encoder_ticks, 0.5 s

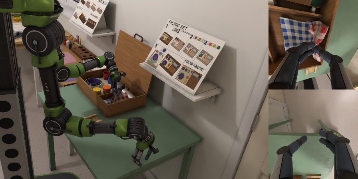R joints 26 -1 104 32 -78 128, 484 -351 122, 0 1 -100, -90 -45 -1, 32, tips 0 -25 145, 12 24 147, -12 24 146. L joints 24 2 96 58 -98 94, 490 255 125, 10 -28 -95, 32 -90 30, 0, tips 0 10 145, 12 -4 147, -12 -3 146. Torso joints 698. Base. Camera 122 -1214 1027, 27 83 -49, 96 -26 9
2341,2039,3230,2410,1164,3505,32,0,-25,145,12,24,147,-12,24,146,2320,2073,3138,2710,936,3121,0,0,10,145,12,-4,147,-12,-3,146,698,0,0,2048

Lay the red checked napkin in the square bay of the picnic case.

2341,2039,3230,2409,1164,3505,33,0,-26,145,12,24,147,-12,24,146,2342,2075,3111,2648,930,3079,0,0,-6,138,12,9,141,-12,8,140,698,0,0,2048
